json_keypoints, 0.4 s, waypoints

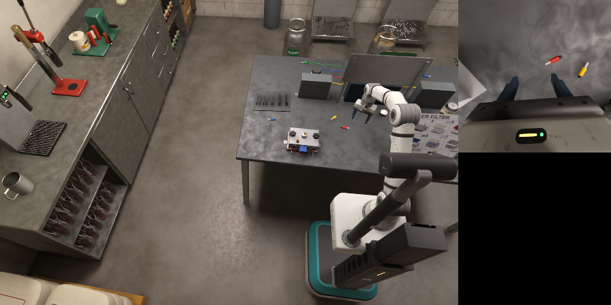R 643 46 108, -11 -1 -99, 46 89 -5, 68. Base. Camera -507 605 1493, 52 12 -85, 13 -99 -6
{"arm": {"points": [656.2, 46.8, 227.8, 623.2, 6.8, 110.9, 663.6, 85.2, 106.0]}, "base": [0.0, 0.0, 0.000]}

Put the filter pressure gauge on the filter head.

{"arm": {"points": [712.0, -62.0, 209.3, 704.0, -106.0, 89.4, 701.9, -17.6, 89.8]}, "base": [0.0, 0.0, 0.001]}
